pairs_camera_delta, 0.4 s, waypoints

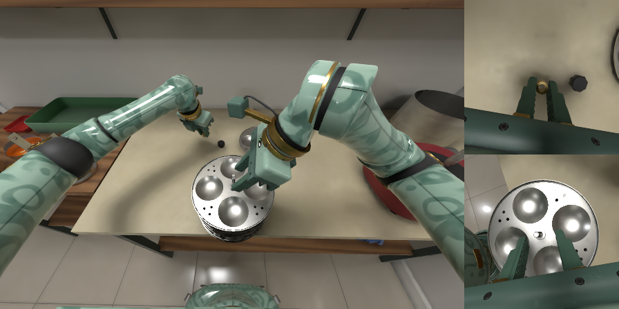R 16 46 328, -46 52 72, 14 -76 64, 39. L -110 -86 605, 14 40 90, 90 34 -29, 16. Base. Camera 469, 0 -64 -77

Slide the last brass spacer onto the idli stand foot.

R: position x=+22 y=-77 z=+70 rotation rx=-2.9 ry=+19.8 rz=+20.3 | L: position x=+1 y=+0 z=+0 rotation rx=+0.1 ry=+0.0 rz=+0.0 grip=-16 | base forward=+0 left=+0 turn_left=+0.0
